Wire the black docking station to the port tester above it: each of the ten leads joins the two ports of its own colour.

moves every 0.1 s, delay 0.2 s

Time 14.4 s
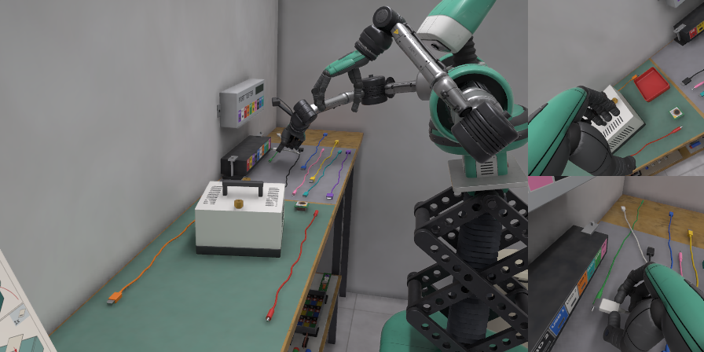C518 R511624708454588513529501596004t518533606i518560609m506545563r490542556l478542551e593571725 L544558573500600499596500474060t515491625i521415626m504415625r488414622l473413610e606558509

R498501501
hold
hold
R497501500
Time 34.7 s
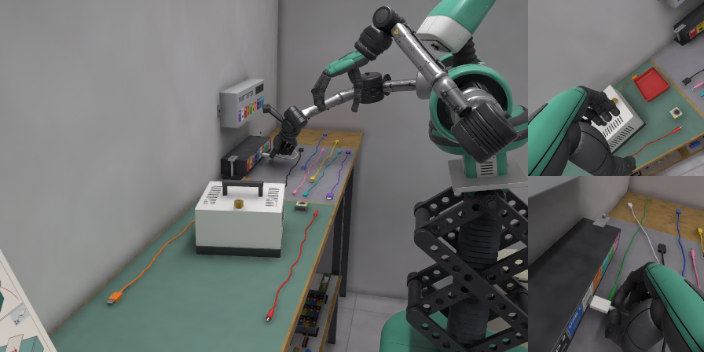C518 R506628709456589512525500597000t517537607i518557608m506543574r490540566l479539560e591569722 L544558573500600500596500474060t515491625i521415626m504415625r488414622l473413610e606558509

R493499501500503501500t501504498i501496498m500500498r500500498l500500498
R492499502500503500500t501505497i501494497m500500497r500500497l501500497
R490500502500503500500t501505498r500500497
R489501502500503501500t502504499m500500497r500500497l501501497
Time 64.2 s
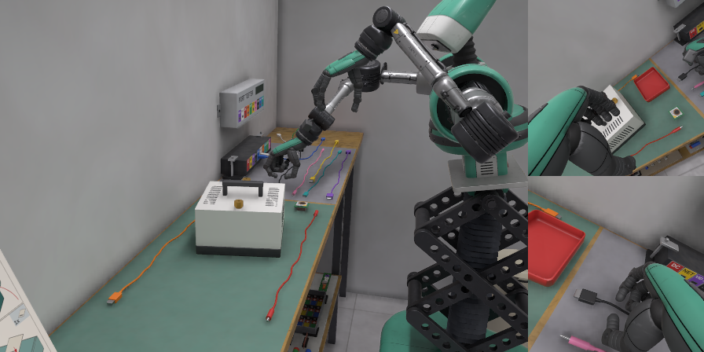C518 R513626639493597478405500531009t518530607i518564607m506544574r490541566l479539559e585556712 L544558573500600500596500473060t515491625i521415626m504415625r488414622l473413610e606558509

R500500497496498501500
R499501495493495502500
R499501493490493503500t500499500
R499502492488492503500
R499503492488492502500
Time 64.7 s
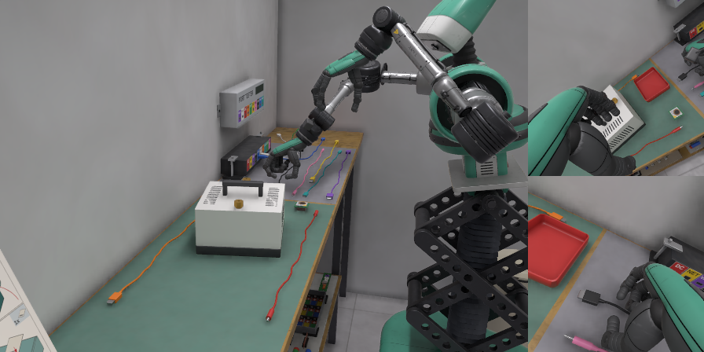C518 R512627638492595471403500526013t517527606i517567608m506544574r490541566l479539559e586558715 L544558573500600500596500473060t515491625i521415626m504415625r488414622l473413610e606558509

R499503494491494502500
R499502496494496501500
hold
hold
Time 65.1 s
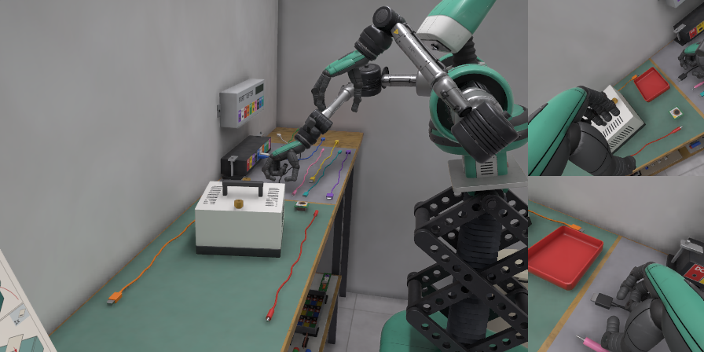C518 R512628634493590457401500516013t517527606i517567608m506544574r490541566l479539559e588562718 L544558573500600500596500474060t515491625i521415626m504415625r488414622l473413610e606558509

R501500500499500500500
hold
hold
R497502499
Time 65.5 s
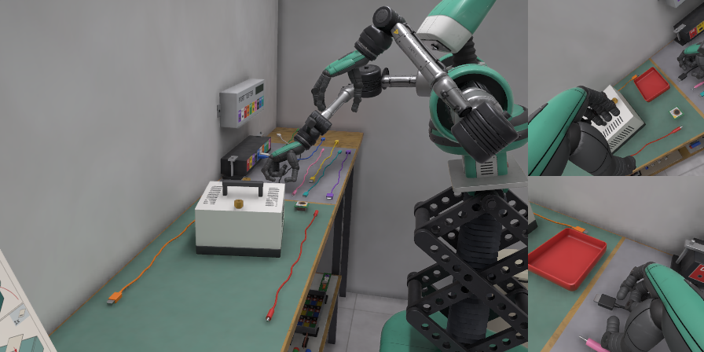C518 R512628634493589455401500515013t517527606i517567608m506544574r490541566l479539559e588563719 L544558573500600500596500474060t515491625i521415626m504415625r488414622l473413610e606558509

R493505498
R489510496
R487512496501501501500
R491513497
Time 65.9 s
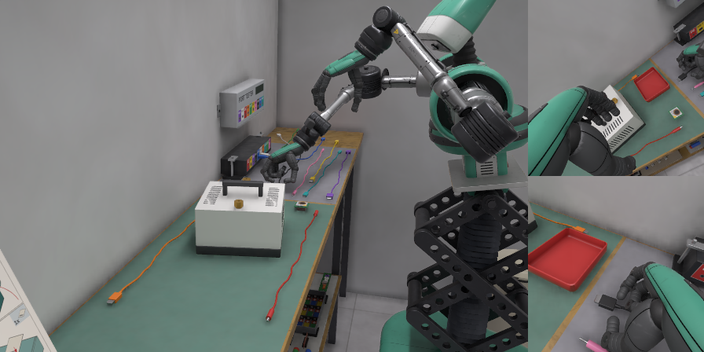C518 R510629633493589455401500515013t517527606i517567608m506544574r490541566l479539559e587564716 L544558573500600500596500474060t515491625i521415626m504415625r488414622l473413610e606558509

R496511498
R499509500
R500507501
hold
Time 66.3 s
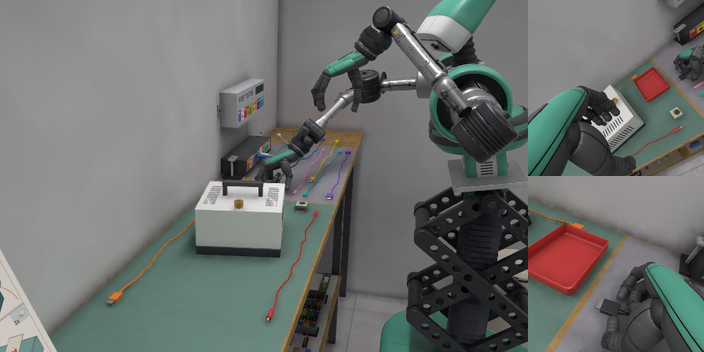C518 R507634632492589456401500516013t517527606i517567608m506544574r490541566l479539559e586567713 L544558573500600500596500473060t515491625i521415626m504415625r488414622l473413610e606558509

hold
Rt500502500i500497500
Rt500505500i500495500
hold
Ri501495500
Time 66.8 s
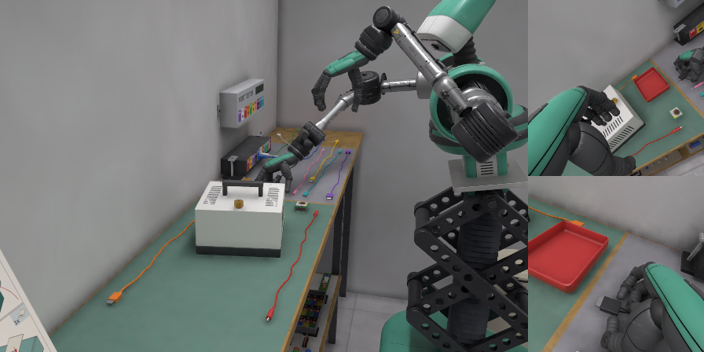C518 R507636632492589456401499516012t517527606i517566608m506544574r490541566l479539559e586567713 L544558573500600500596500473060t515491625i521415626m504415625r488414622l473413610e606558509

Ri501495500
Rt500498500i500499499
Rt500500499i500498498m500500499r500500499l500500499
Rt500503498i500496497m500500497r500500497l500500497
